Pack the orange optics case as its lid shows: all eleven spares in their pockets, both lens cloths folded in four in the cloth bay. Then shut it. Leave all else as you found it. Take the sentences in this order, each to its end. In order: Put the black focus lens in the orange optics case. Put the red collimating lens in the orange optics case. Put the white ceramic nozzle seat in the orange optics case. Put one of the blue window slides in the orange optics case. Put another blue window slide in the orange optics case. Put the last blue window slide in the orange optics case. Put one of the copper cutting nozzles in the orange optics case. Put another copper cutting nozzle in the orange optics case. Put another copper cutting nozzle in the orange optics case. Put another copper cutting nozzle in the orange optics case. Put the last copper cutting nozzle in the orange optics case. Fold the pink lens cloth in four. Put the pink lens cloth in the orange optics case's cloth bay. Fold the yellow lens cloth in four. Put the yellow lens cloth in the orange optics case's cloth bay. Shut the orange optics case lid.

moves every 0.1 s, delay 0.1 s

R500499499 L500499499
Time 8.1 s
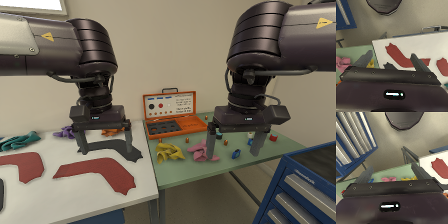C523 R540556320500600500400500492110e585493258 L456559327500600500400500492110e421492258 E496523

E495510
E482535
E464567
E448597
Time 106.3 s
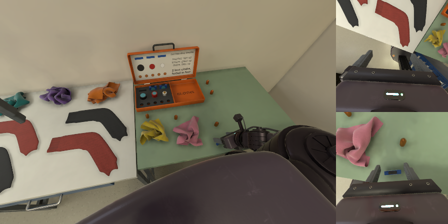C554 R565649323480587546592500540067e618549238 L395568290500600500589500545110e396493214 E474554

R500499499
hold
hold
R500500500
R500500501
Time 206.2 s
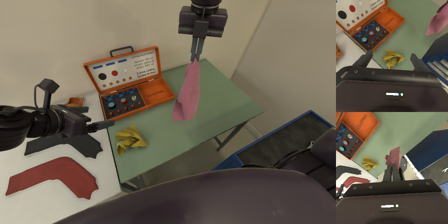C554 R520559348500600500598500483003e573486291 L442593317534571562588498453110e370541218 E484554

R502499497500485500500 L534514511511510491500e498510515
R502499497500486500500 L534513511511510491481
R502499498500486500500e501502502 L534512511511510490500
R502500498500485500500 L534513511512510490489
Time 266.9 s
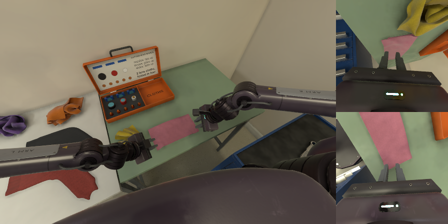C554 R534641337472593523493474596020e618550290 L483643313548573548458471586020e381562264 E484554

R492492499490515501500 L484484492490500500500
R492492498490515501500 L483484493490500501500
R492492498491514501500 L482483493491499501500
R491493499491514501500 L482483492491499501500
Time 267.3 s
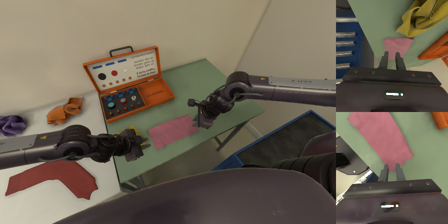C555 R530637336475596514518490598020e613548298 L474635310547581537457484589020e376551259 E484554

R490494498491514501504 L483484492490499501500
R489494499493515500500 L483485493490499501500
R488495500496516499509 L482484494491499501500
R486496500498516499500 L480484495492500502500
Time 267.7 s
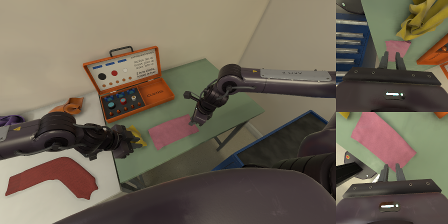C555 R526635337477597510540500592027e608546305 L466628307545586525456497590020e374545253 E484554

R485497499499517499507 L479485496494500504500e499485493
R485498499499517499500 L478486498496500505500
R484498500499517499504 L478486498497500506500
R484499500499517498500 L477486499497500506500
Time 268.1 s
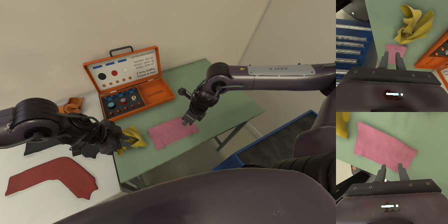C555 R519634337482597513563501578038e601545312 L457622306539590519456500590020e373539249 E484554

R484500499499517498505 L476487499497500506500
R485499500499517499500 L476487500497500506500
R485499500499517499505 L477486499497500506500
R485499499499517499500 L477486499497500506500
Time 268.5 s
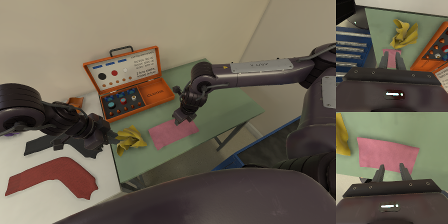C555 R513634337487598515579501562048e594545318 L448617306532594516456500590020e373536246 E484554

R485499499499517499500 L477487499497500506500e501489497
R488500499499514499500 L481490499498500505500
R492500499499510499500 L487493499498500504500
R496499499 L494496499
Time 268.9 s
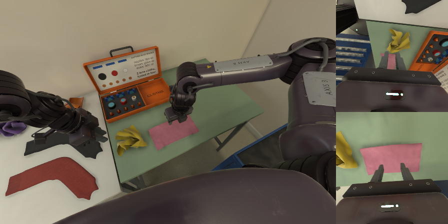C555 R507634337492598516591500542048e584545324 L438612306524596512456500590020e373533243 E484554

R500499499500501500503
hold
hold
L501499499
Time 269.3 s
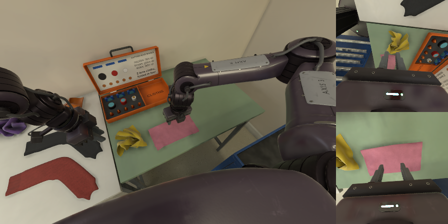C555 R506634337493598516592500540048e582545324 L437612306523597511455500590020e373532243 E484554

hold
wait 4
L501500500
hold
hold
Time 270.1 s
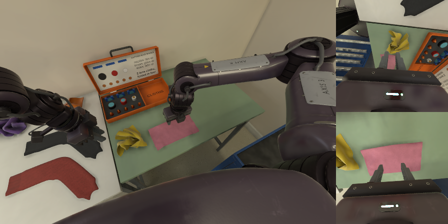C555 R506634337493598516592500540051e582545324 L438612306523597511455500590020e373532244 E484554

L501499499
hold
R501501499
R501506499499500499500
R501512499497499498500
R501520499494499498500
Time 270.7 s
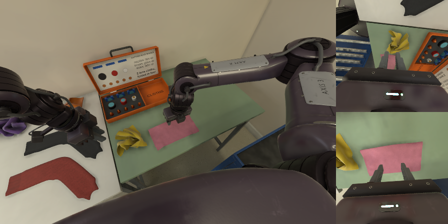C555 R507636337494599515592500540051e581546325 L438612306523597511455500590020e373532244 E484554

R501526499493499497500
R501528499493498497500
R501527499493498497500
R501523498495499498500
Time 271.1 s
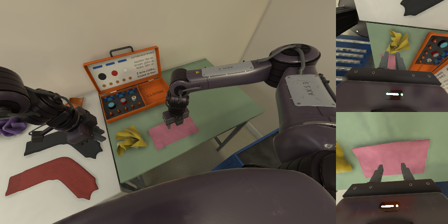C555 R507648337498600504591500542051e575552327 L438612306523597511455500590020e373532244 E484554

R500518499498500499500
R501514499
R501511499500500500500
R501508499
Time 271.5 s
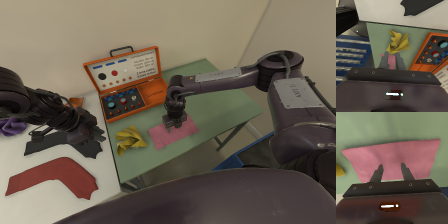C555 R507655337500600500591500543051e573555327 L438612306523597511455500590020e373532244 E484554

R500505500
R500503499
R501503499e497499501
R501502499
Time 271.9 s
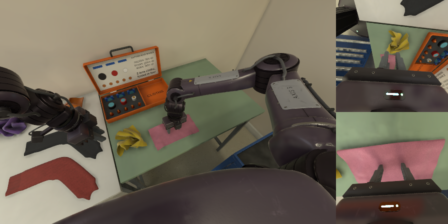C555 R507658337500600500590500543051e572557327 L438612306523597511455500590020e373532244 E484554

R501501499
hold
R501501499
hold
hold
R501501499500500500495
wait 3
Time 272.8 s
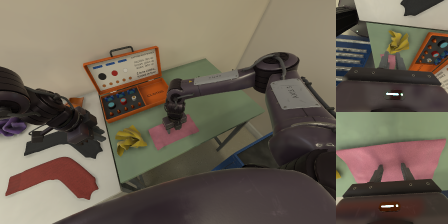C555 R507659337500600500590500543051e572556328 L438612306523597511455500590020e373532244 E484554

hold
hold
R501501499500500500494
hold
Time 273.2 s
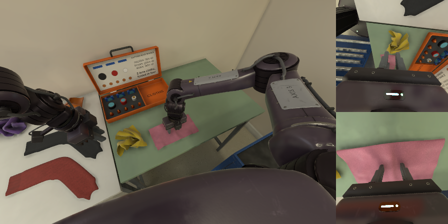C555 R507659337500600500590500543040e572556328 L438612306523597511455500590020e373532244 E484554

hold
hold
R501501499500500500494
hold
hold
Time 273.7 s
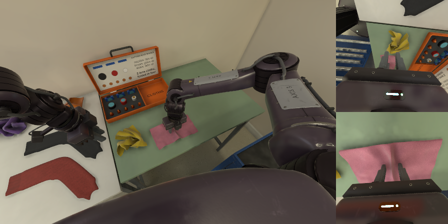C555 R507659337500600500590500543035e572556328 L438612306523597511455500590020e373532244 E484554

hold
R501501499500500500495
hold
hold
